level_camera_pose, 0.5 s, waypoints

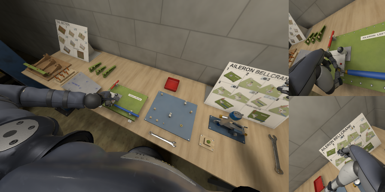R 486 254 212, -49 43 76, 87 29 40, 96, tips 15 -12 123, 21 106 124, 4 106 125, -13 107 122, -28 104 102. L -233 570 334, 0 100 0, 12 0 -99, 2, tips 18 -34 106, 20 -57 108, 7 -45 63, -10 -42 56, -22 -41 51. Base. Head 17 56. Camera 613, 0 83 56, 100 0 0
R622564303451543576587529540096t500500500i500500500m500500500r500500500l500500500 L442642333500600500512500401002t500500500i500500500m500500500r500500500l500500500 B500500500 E500500

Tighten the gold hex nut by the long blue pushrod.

L442643334500600499438500421000t501492496i501508495r500500499
